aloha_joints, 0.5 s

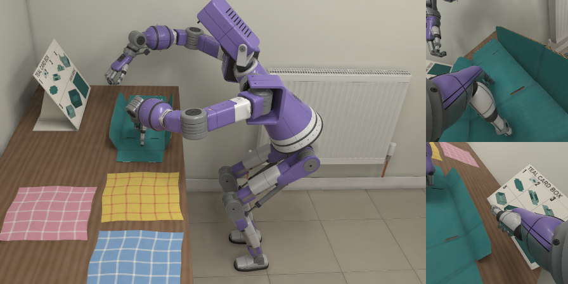R joints -47 130 89 78 98 -59 -8, 657 -237 116, 0 0 -100, 82 57 0, 0, tips 64 95 80, 23 81 104, 4 84 111, -13 78 106. L joints 126 38 -98 87 119 -55 -53, 550 62 12, 1 0 -100, 1 100 0, 74, tips 15 15 121, 15 -106 124, 6 -43 74, -10 -40 66. Torso joints 267. Base. Camera 466 1730 1051, -11 -84 -54, -99 9 6
[2.193, 0.668, -1.715, 1.524, 2.073, -0.961, -0.918, 0.77, 0.015, 0.015, 0.121, 0.015, -0.106, 0.124, 0.006, -0.043, 0.074, -0.010, -0.040, 0.066, -0.820, 2.263, 1.560, 1.356, 1.713, -1.030, -0.146, 0.00, 0.064, 0.095, 0.080, 0.023, 0.081, 0.104, 0.004, 0.084, 0.111, -0.013, 0.078, 0.106, 0.267, 0.000, 0.000, 0.000]

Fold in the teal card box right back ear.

[2.174, 0.664, -1.724, 1.512, 2.067, -0.953, -0.930, 0.61, 0.014, 0.008, 0.123, 0.015, -0.091, 0.127, 0.006, -0.043, 0.074, -0.010, -0.041, 0.065, -0.858, 2.234, 1.617, 1.255, 1.844, -1.106, -0.445, 0.00, 0.065, 0.095, 0.080, 0.023, 0.080, 0.104, 0.004, 0.084, 0.111, -0.014, 0.078, 0.105, 0.267, 0.000, 0.000, 0.000]
